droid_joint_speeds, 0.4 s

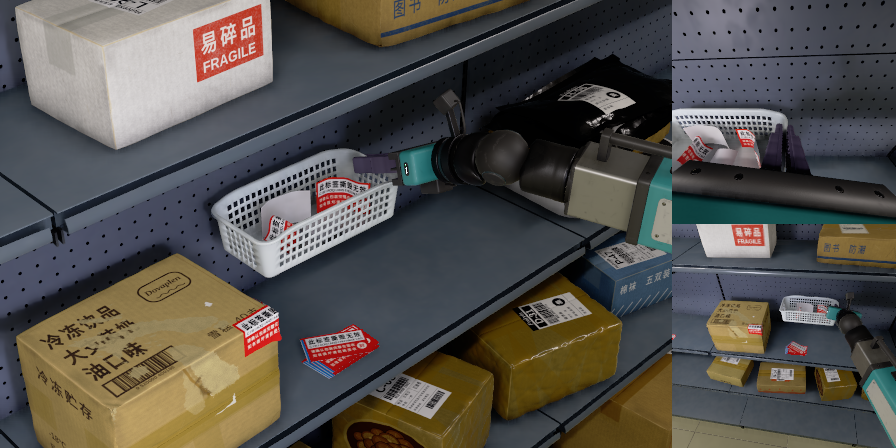R joints -55 92 64 -32 -30 46, 576 633 186, 72 57 -39, 55 -82 -17, 7. Torso joints 715. Camera -877 868 1016, 84 -11 -54, -13 -99 -1

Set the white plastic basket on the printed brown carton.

[-0.23, 0.25, 0.029, -0.09, -0.32, 0.08, 1.00, 0.000]
